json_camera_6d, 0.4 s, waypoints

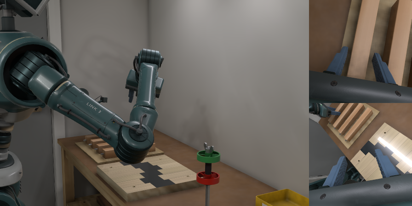R -45 -5 1406, -14 58 80, 96 29 -4, 58. L -221 141 1891, 44 80 41, 45 19 -87, 51. Base. Camera 549, 0 -98 -20
{"right": {"position": [-0.045, -0.005, 1.406], "rotation": [0.253, -0.764, 0.594, 0.957, 0.288, -0.037], "gripper": 0.058}, "left": {"position": [-0.221, 0.141, 1.891], "rotation": [0.775, -0.567, 0.279, 0.453, 0.191, -0.871], "gripper": 0.051}, "base": [0.000, 0.000, 0.000]}

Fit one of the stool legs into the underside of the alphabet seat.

{"right": {"position": [-0.055, -0.039, 1.434], "rotation": [0.041, -0.809, 0.587, 0.977, 0.157, 0.148], "gripper": 0.058}, "left": {"position": [-0.219, 0.144, 1.894], "rotation": [0.771, -0.570, 0.284, 0.461, 0.192, -0.867], "gripper": 0.000}, "base": [0.000, 0.000, -0.001]}
